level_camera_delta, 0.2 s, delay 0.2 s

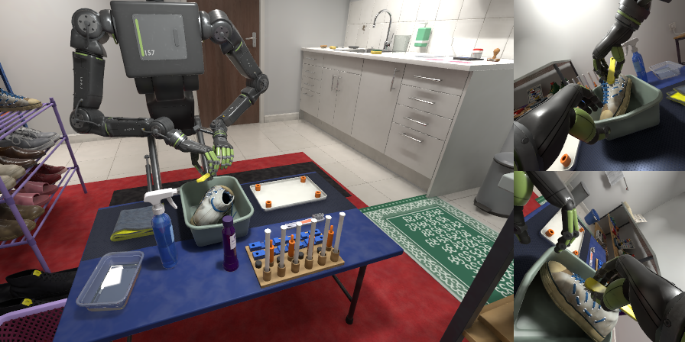R -177 448 831, 26 92 -30, 97 -23 12, 16, tips 14 31 124, 24 63 125, 4 62 125, -13 61 122, -28 60 110. L -165 490 965, -6 82 -57, -38 51 77, 40, tips 15 -19 124, 21 -74 126, 4 -75 125, -12 -74 121, -28 -77 109. Base. Camera 631, 0 47 88, 100 0 0

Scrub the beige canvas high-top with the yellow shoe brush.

R505516496504499505485t505540479i496479491m501489495r501492498l500500500 L501529484500500500501t500500500i500500500m500500500r500500500l500500500 B500500500
